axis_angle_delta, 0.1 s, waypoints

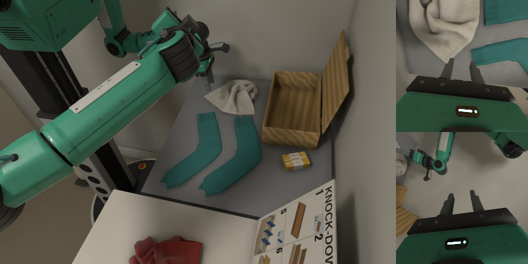R 442 -24 1313, -31 94 -16, -60 -6 80, 40. L 411 221 940, 12 -1 -99, -1 -100 1, 40. Camera 706 -623 1616, -29 63 -72, 95 28 -13

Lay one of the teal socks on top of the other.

right position: 2.6 -2.6 -0.9; rotation: 0.09 0.89 -0.45 34.7
left position: 4.4 -1.0 -0.3; rotation: 0.06 -0.58 -0.81 0.5
